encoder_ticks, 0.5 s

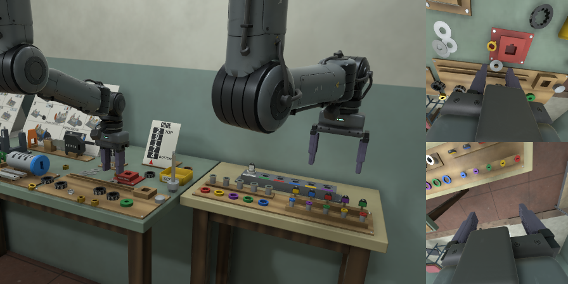R joints -4 -2 16 103 -2 -99 -14, 394 -345 993, 0 0 -100, 0 -100 0, 94. L joints -6 -1 10 82 0 -76 -10, 373 307 852, 0 0 -100, 1 -100 0, 43. Torso joints 677. Base. Camera -416 -399 1244, 87 40 -27, 43 -90 5
2002,2030,2233,3219,2022,927,1888,94,1981,2035,2166,2979,2045,1187,1936,43,677,0,0,2048

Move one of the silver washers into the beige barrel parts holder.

2002,2030,2233,3219,2022,927,1888,94,2003,2035,2169,2895,2069,1251,1961,43,677,0,0,2048
